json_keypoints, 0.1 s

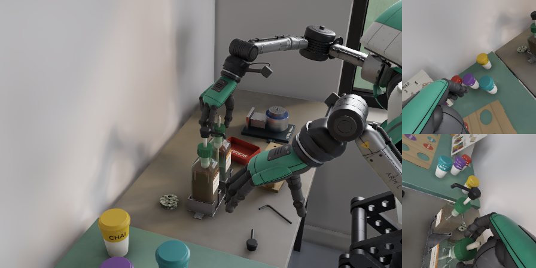R 563 32 197, 0 -1 -100, 52 86 -1, 44, tips 15 17 124, 23 76 125, 6 76 125, -10 40 65, -22 39 59. L 362 473 317, 0 0 -100, -100 0 0, 96, tips 15 12 123, 21 -106 124, 4 -106 125, -13 -107 122, -28 -104 102. Base. Camera 294 1093 818, 25 -83 -51, -96 -29 0
{"right": {"points": [563.5, 32.8, 316.7, 546.7, 4.5, 196.9, 579.7, 59.0, 196.4], "thumb": [14.7, 17.3, 124.3], "index": [23.4, 75.9, 125.4], "middle": [6.4, 76.1, 125.3], "ring": [-9.7, 39.5, 65.0], "little": [-21.5, 39.4, 59.2]}, "left": {"points": [361.9, 473.4, 436.7, 303.8, 473.3, 316.8, 419.8, 473.3, 316.7], "thumb": [15.0, 12.0, 123.1], "index": [21.1, -105.7, 124.2], "middle": [4.0, -106.2, 125.3], "ring": [-12.6, -106.9, 121.5], "little": [-28.2, -104.4, 102.2]}, "base": [0.0, 0.0, 0.000]}

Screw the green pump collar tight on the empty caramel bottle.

{"right": {"points": [564.1, 32.1, 315.4, 560.7, 0.5, 195.4, 565.9, 63.9, 195.4], "thumb": [14.7, 16.6, 124.3], "middle": [6.3, 76.6, 125.2], "ring": [-9.7, 40.4, 66.2], "little": [-21.3, 39.4, 59.2]}, "left": {"points": [362.0, 473.7, 436.5, 303.9, 473.7, 316.5, 419.9, 473.6, 316.4]}}
